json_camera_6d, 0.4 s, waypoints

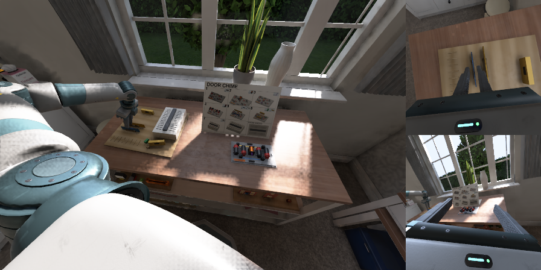R 499 293 193, -17 -70 69, 91 15 38, 128. L -450 -66 818, -39 53 75, 21 -75 63, 22. Base. Head 30 50. Camera 651, 0 -65 -76
{"right": {"position": [0.499, 0.293, 0.193], "rotation": [0.367, -0.696, -0.617, 0.914, 0.148, 0.377], "gripper": 0.128}, "left": {"position": [-0.450, -0.066, 0.818], "rotation": [-0.896, -0.404, -0.183, 0.207, -0.746, 0.633], "gripper": 0.022}, "base": [0.000, 0.000, 0.000], "head": [0.516, 0.865]}

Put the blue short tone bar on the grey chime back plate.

{"right": {"position": [0.500, 0.293, 0.193], "rotation": [0.367, -0.695, -0.618, 0.914, 0.148, 0.377], "gripper": 0.128}, "left": {"position": [-0.451, -0.048, 0.840], "rotation": [-0.896, -0.404, -0.182, 0.207, -0.745, 0.634], "gripper": 0.022}, "base": [0.000, 0.000, 0.000], "head": [0.514, 0.865]}
